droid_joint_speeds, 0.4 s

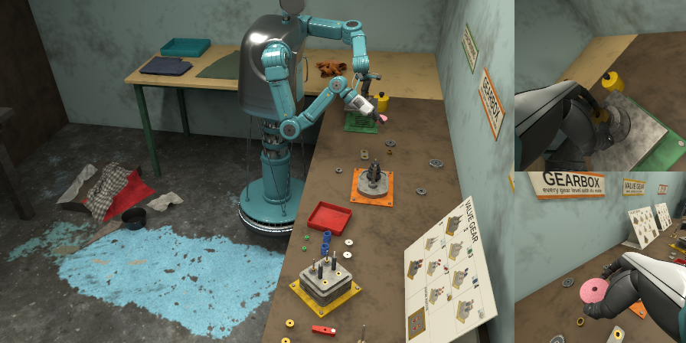R joints 18 13 0 132 -7 -92 80, 517 -302 195, 63 31 -71, 43 -90 -1, 34, tips 15 13 124, 14 79 125, 6 45 62. L joints 97 -9 -102 74 83 -114 163, 450 -4 153, 0 -1 -100, -15 -99 1, 16, tips 16 -25 106, 17 -69 108, 6 -45 63. Torso joints 307. Base. Camera 458 -1972 1086, -23 78 -58, 97 24 -5

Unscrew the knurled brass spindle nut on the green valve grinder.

[0.00, 0.00, 0.00, 0.00, 0.00, 0.00, 0.00, 0.80, 0.000, 0.000, 0.000, 0.000, 0.000, 0.000, 0.000, 0.000, 0.000, 0.13, 0.50, -0.10, 1.14, -0.86, 0.58, -1.31, 0.78, 0.002, 0.007, 0.000, -0.003, -0.007, 0.000, 0.000, 0.003, 0.010, 0.000, 0.000, 0.000, 0.000]
